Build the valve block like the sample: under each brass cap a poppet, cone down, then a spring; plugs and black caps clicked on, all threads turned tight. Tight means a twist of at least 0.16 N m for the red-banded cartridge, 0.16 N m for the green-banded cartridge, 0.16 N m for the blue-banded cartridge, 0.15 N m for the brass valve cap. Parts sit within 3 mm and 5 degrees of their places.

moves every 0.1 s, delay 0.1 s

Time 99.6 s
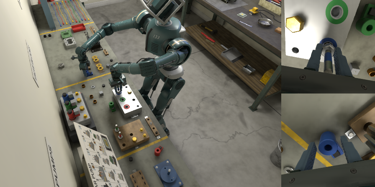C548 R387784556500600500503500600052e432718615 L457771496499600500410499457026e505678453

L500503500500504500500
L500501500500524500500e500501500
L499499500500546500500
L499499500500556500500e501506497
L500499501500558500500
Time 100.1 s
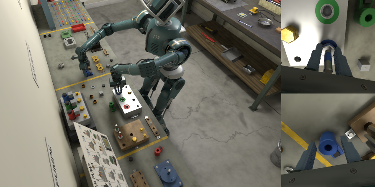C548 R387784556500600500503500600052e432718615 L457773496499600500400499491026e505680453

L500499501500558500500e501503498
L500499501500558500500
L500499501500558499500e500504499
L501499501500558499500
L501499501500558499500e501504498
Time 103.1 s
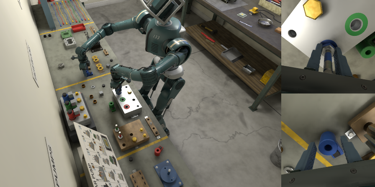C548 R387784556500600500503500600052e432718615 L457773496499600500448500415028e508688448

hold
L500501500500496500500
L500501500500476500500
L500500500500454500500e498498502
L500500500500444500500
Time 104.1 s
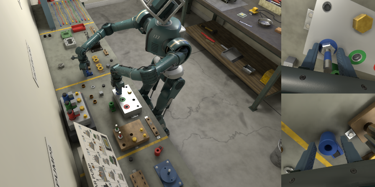C548 R387784556500600500503500600052e432718615 L457773496499600500563501422038e507687449

L500500500500442500500
L500500500500443500500e499496502
L500500500500443500500
L500499500500442500500
L500499500500442500500e499495502
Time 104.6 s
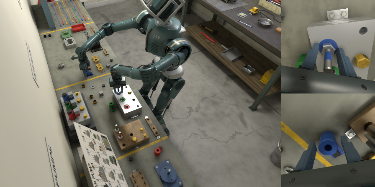C548 R387784556500600500503500600052e432718615 L457773496499600500598501520038e507686450

L500500500500442500500
L499500500500442500500
L500500500500442500500e498498502
L500500500500442500500
L500500501500443500500e498495503
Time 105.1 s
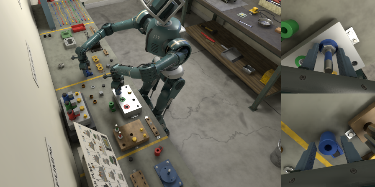C548 R387784556500600500503500600052e432718615 L457773496499600500527500596038e506684450

L500501500500443500500
L500500500500442500500
L500499500500442500500e499493503
L500499500500442500500
L500500500499442500500
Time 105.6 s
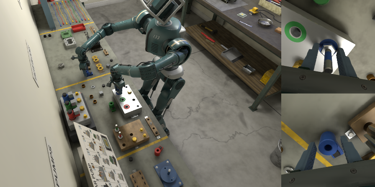C548 R387784556500600500503500600052e432718615 L457773496499600500427499569038e506682452

L500500500500446500500
L500500500500467501500
L500500500500488501500
L500500500500498500500
hold
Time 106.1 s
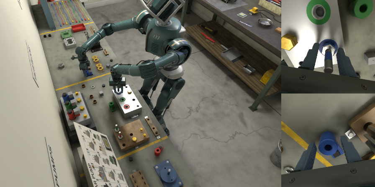C548 R387784556500600500503500600052e432718615 L457773496499600500400499502038e505680452

L500500500500501500462
hold
L500500500500500500500
Le498496503
L500500500500504500500
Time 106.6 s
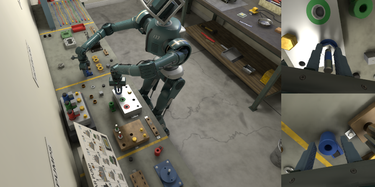C548 R387784556500600500503500600052e432718615 L457773496499600500400499502026e505680452

L500500500500524499500
L500501500500546499500
L500501500500556499500e500506498
L500501500500558499500
L500501500500559499500e500505499
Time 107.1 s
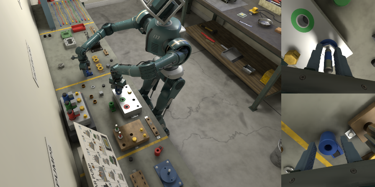C548 R387784556500600500503500600052e432718615 L457773496499600500417499556026e506681452

L500501500500559499500
L500501500500558499500e500504499
L500501500500558499500
L500501500500558499500e499503500
L500501500500558499500
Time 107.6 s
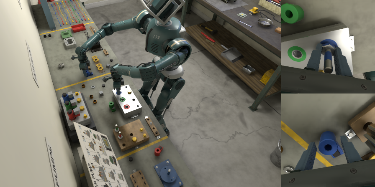C548 R387784556500600500503500600052e432718615 L457773496499600500513500599026e506684450

L500501500500559499500
L500501500500559499500e500504499
L500501500500558499500
L500501500500558499500e499500501
L500501500500558499500
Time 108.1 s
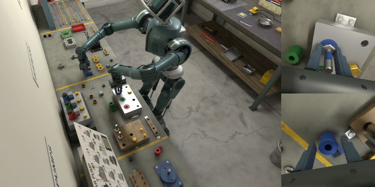C548 R387784556500600500503500600052e432718615 L457773496499600500594501534026e507686449

L500501500500558499500
L500501500500559499500e499504500
L500501500500559499500
L500501500500558499500e500501500
L500501500500558499500
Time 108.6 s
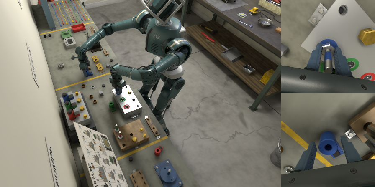C548 R387784556500600500503500600052e432718615 L457773496499600500573501431026e507687449

L500501500500558499500e500501500
L500501500500558499500
L500501500500559499500e499503500
L500501500500555499500
L500501500500534499500
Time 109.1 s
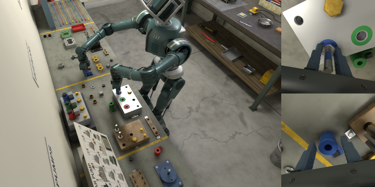C548 R387784556500600500503500600052e432718615 L457773496499600500472500404026e507688449

L500501500500512499500
hold
hold
L500501500500499499512
hold
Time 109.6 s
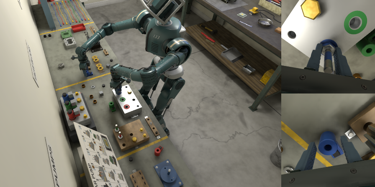C548 R388784556500600500503500600052e432718615 L457773496499600500444499417026e507689448

hold
hold
L500499500500496500500
L500500500500476500500e499495502
L500500500500454500500
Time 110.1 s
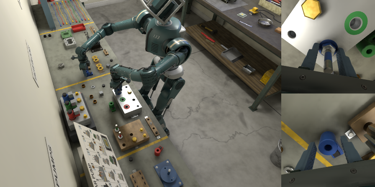C548 R387784556500600500503500600052e432718615 L457773496500600500447500415038e507689449

L500499500499444500500
L500500500499443500500
L500501500499443500500e499497501
L500500500500442500500
L500499500500442501500e500495501
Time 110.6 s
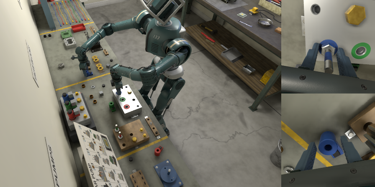C548 R387784556500600500503500600052e432718615 L457774496500600500541500409038e507688449

L500500500499442500500
L500500500499443500500
L500500500499443500500e499498501
L500500500500442500500
L500500500500442500500e499495502
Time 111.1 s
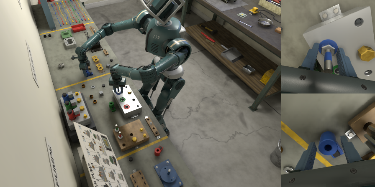C548 R387784556500600500503500600052e432718615 L457773496500600500600500494038e507687450

L500500500499442500500
L500499500499443500500
L500500500500443500500e499498501
L500501500500442500500
L500500500499442500500
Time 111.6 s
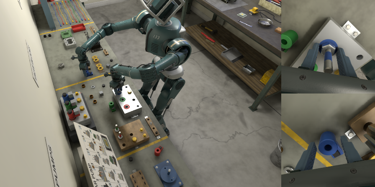C548 R387784556500600500503500600052e432718615 L457773496500600500552500585038e506685450

L500500500499443500500e499496502
L500500500499443501500
L500500500500442500500e499493503
L500500500500442500500
L499499500499442500500
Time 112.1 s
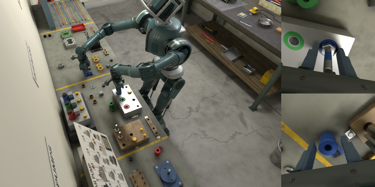C548 R387784556500600500503500600052e432718615 L457774496500600500448500586038e506683451

L500500500499442500500
L500500500500446500500e499495502
L500500500500467500500
hold
L500500500500498500500
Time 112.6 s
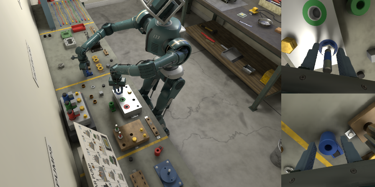C548 R387784556500600500503500600052e432718615 L457773496500600500400500509038e505680453

hold
hold
L500500500500501501462
hold
L500500500500500500500
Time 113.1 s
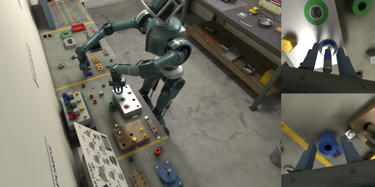C548 R387784556500600500503500600052e432718615 L457773496500600500400500508037e505680453

L500500500
hold
hold
L500500500500504500500
L500500500500524500500
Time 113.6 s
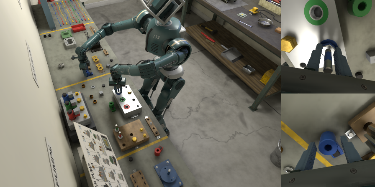C548 R387784556500600500503500600052e432718615 L457773496500600500400500508026e505680452

L500501500500545500500e501503498
L500501500500555500500
L500501500500558500500
L501501500500558500500e502502498
L501501500500557500500
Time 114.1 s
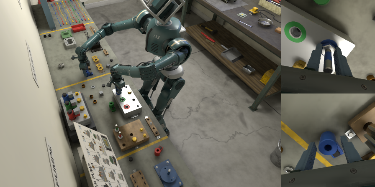C548 R387784556500600500503500600052e432718615 L457773496499600500444500583026e506683451

L501501500500557500500
L501501500500558500500e501504498
L501501500500558499500
L501501500500558499500e500503499
L501501500500557499500
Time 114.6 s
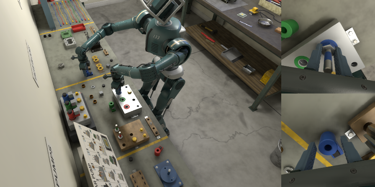C548 R387784556500600500503500600052e432718615 L457773496499600500546501589026e506685450

L501501500500557499500e500501500
L501501499500558499500
L501501499500558499500
L501501499499557499500e500503499
L501501500499557499500
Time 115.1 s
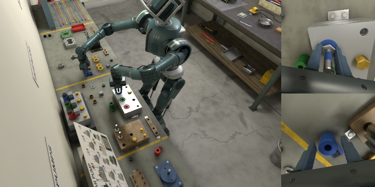C548 R387784556500600500503500600052e432718615 L457774496498600500600502500026e507686449

L501501500499558499500e499499501
L501501499500558499500
L501501499499558499500
L501501499499557499500e499501501
L501501500499557499500
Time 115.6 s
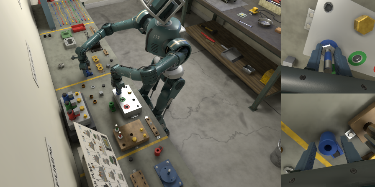C548 R387784556500600500503500600052e432718615 L457774496499600500547501412026e507688449

L500501500499558500500e499500501
L501501500499558500500
L501501500499554499500
L501501500499533500500
L501501500500512500500
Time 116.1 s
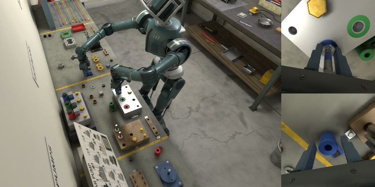C548 R387784556500600500503500600052e432718615 L457774496499600500450499414026e507689449

hold
hold
L501501500500500500512
hold
hold
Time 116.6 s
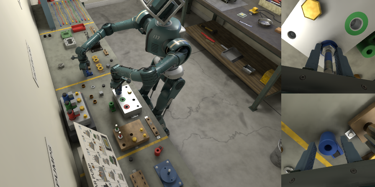C548 R387784556500600500503500600052e432718615 L457774496499600500445500416034e508689448

L499499500
L499499500500496500500e498496502
L499500500500478500500e498496502
L500500500499458500500
L500500500500449500500
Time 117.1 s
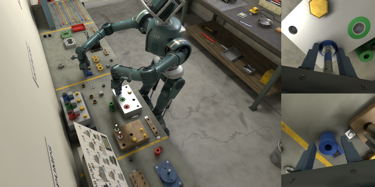C548 R387784556500600500503500600052e432718615 L457774496499600500466500406038e507688449

L500500500500448500500e499499501
L500500500500448500500
L499499500500449501500e499495502
L500500500500449500500
L500500500500448500500
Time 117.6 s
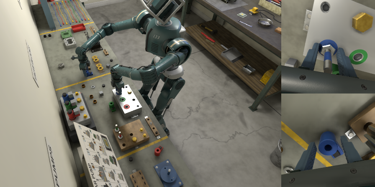C548 R388784556500600500503500600052e432718615 L457774496499600500559501419038e507687449

L500500500500448500500e499498501
L501500500500448500500
L500500500500448500500
L500500500500448500500e499496502
L500500500500448500500
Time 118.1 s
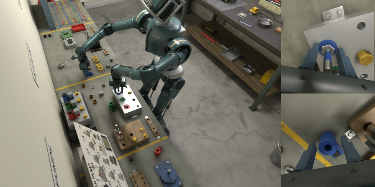C548 R387784556500600500503500600052e432718615 L457774496499600500600501504038e507687449

L500499501500448500500
L500500500500448500500
L500500500500452500500e499498501
L500500500500470500500
hold
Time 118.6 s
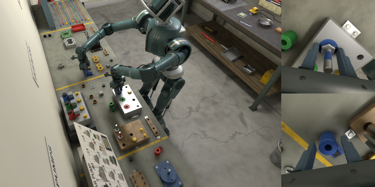C548 R387784556500600500503500600052e432718615 L457774496499600500558501582038e507685450

hold
L500500500500500500500
hold
hold
L500500500500500500462
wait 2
